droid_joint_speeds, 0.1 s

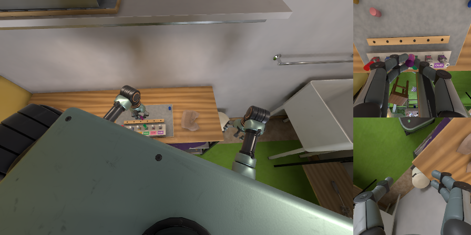R joints 7 -5 95 -5 -102 -72, 453 -206 163, 0 0 -100, 32 95 0, 80, tips 0 -49 146, 12 48 146, -12 48 146. L joints -12 29 106 29 -94 118, 347 363 145, -4 0 -100, 34 -94 -1, 9, tips 0 11 145, 12 -15 146, -12 -14 146. Torso joints 923. Base. Head 22 64. Camera 108 24 865, 40 16 -90, 37 -93 0

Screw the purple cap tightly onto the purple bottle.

[0.00, 0.00, -0.01, 0.00, 0.00, 0.00, 0.36, 0.000, 0.000, 0.000, 0.000, 0.000, 0.000, 0.000, 0.000, 0.000, 0.19, -0.93, 0.05, -0.89, -0.41, 1.70, 1.00, 0.000, 0.000, 0.000, 0.000, 0.000, 0.000, 0.000, 0.000, 0.000, 0.000, 0.000, 0.000, 0.00, 0.00, 0.00]
